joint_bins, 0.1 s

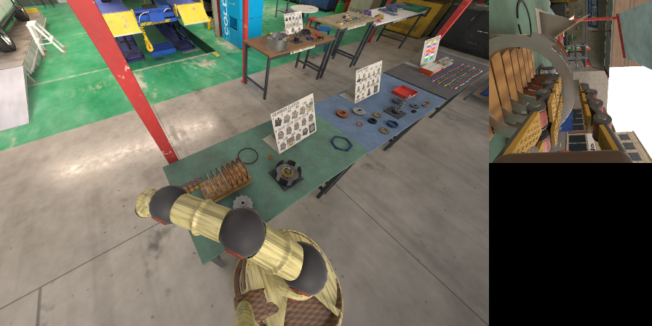R joints -53 56 31 57 -59 111 59, 528 294 165, 29 -96 0, 0 0 100, 22. Torso joints 309. Base. Camera 49 181 930, 57 -16 -81, -27 -96 1

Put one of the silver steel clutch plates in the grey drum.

128 121 128 132 127 129 126 0 128 128 128 128
